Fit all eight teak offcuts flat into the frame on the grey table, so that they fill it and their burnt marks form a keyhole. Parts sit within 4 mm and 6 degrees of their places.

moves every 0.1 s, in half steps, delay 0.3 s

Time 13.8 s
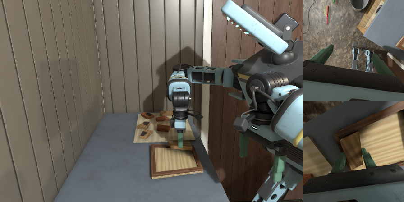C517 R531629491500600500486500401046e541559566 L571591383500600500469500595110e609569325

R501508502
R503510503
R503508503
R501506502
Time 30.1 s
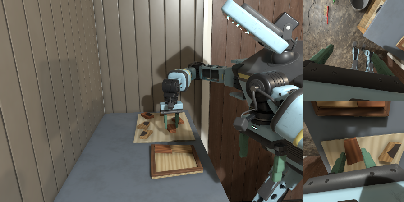C517 R523622526500600500401500486046e565560590 L571591383500600500469500595110e609569325

R518500386500432500500
R517500384499432498500
R519500385498432499500e438496398
R520500387498432501500
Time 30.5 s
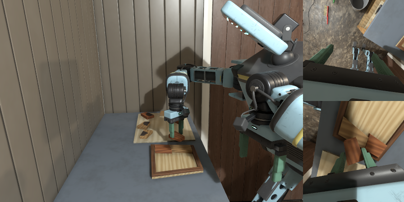C517 R527622500501600500422501437046e547560574 L571591383500600500469500595110e609569325

R517500390498434501500
R515504399500440500500
R513510425500456500500
R509520455498472501500
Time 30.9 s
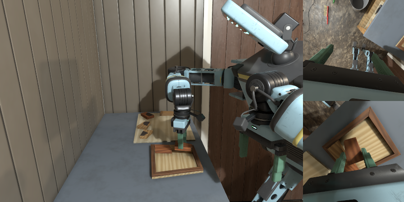C517 R532622472501600501471501404046e533560552 L571591383500600500469500595110e609569325

R502522480498486501500
R501518496
R500510500
hold
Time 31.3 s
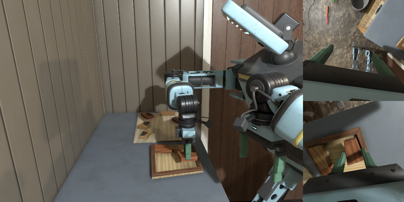C517 R534624458501600501499501400046e527562534 L571591383500600500469500595110e609569325

hold
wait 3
R499500502
hold
hold
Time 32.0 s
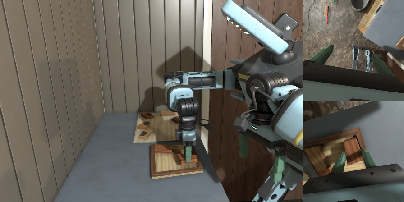C517 R534627457501600501501501400046e527563534 L571591383500600500469500595110e609569325

hold
R500502500
R500506500
R500510500
R500512500499498498500
R500512500
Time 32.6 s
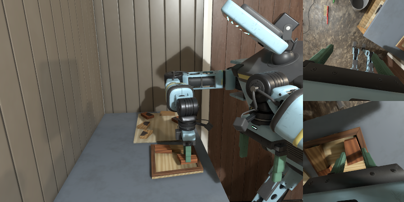C517 R534627458501600501501501400046e527563534 L571591383500600500469500595110e609569325

R500510500
R500510500e499498498
R500510500
R502510499
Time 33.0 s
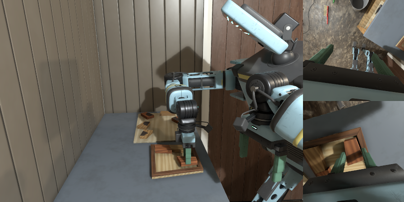C517 R534629458502600500502500400046e527565534 L571591383500600500469500595110e609569325

R503510497
R501508498
R500506500
R500504500
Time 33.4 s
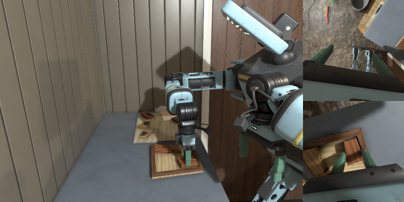C517 R535632458502600500502500400046e527565534 L571591383500600500469500595110e609569325

hold
hold
R500500500500500500510
R500500500500500500507
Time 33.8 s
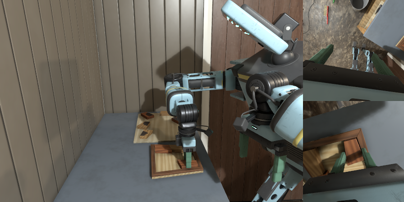C517 R535633457502600500502500400046e527566533 L571591383500600500469500595110e609569325

hold
hold
R500494500
R501484502500502500500
R499466517500512500509
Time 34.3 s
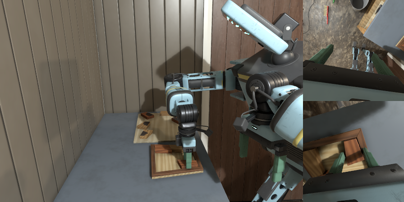C517 R535633457502600500502500400053e527566533 L571591383500600500469500595110e609569325

R494446544500526500500
R491444572500542500519
R487460596500556500500
R490480610499566498512e546486609
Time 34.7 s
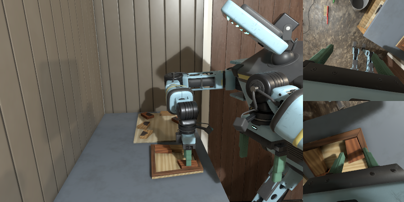C517 R535629459502600500498500400055e528564535 L571591383500600500469500595110e609569325

R489492614501570498500e556492608
R491500616501570498512e566498605
R493502615502568499500
R495500614502568499507
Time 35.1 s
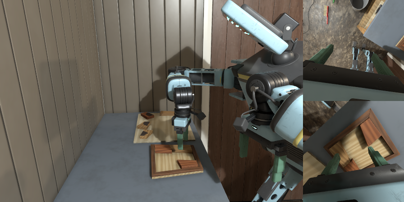C517 R532621475501600499465500406081e535559556 L571591383500600500469500595110e609569325

R497498614500568500500
R500502615502568499500
R500500615502568499500
R501500615502568499500
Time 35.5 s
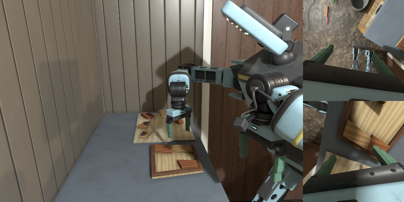C517 R530620504502600499418501443106e551560579 L571591383500600500469500595110e609569325

R506500615502570499500
R506500615502570499500
R508500615502568499500
R510502614502568499500e589504523
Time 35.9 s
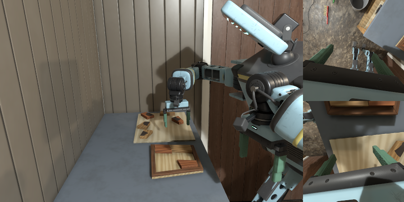C517 R530620530502600499400501493106e573560594 L571591383500600500469500595110e609569325

R512502615502568499500e584506516
R513504611502566501500e572506509
R515508604502562501500
R512514586502552499500
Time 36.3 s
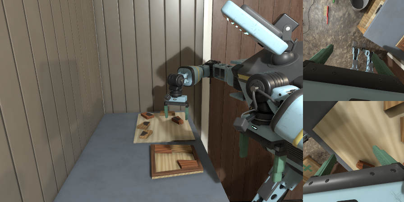C517 R532620555501600499411502545106e594560601 L571591383500600500469500595110e609570325

R509516556502534499500
R504514528500516500500
R501506510500506500500
hold
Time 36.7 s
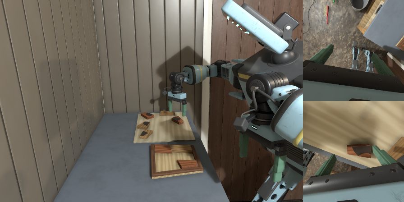C517 R535622578501600499441501581106e608560602 L571591383500600500469500595110e609569325

hold
hold
hold
R499510498502498501500
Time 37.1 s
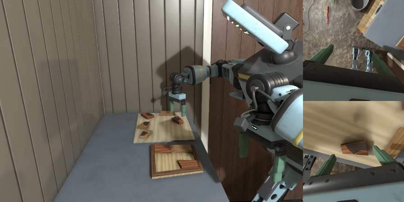C517 R536624582501600499447501585106e609560602 L571591383500600500469500595110e609569325

R498520499
R498534499
R500544500e494506500
R500538500
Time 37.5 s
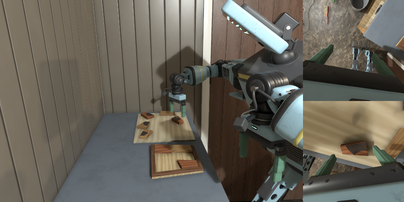C517 R536625581500600500447500585106e609560602 L571591383500600500469500595110e609569325

R500522500
R500510500
hold
hold
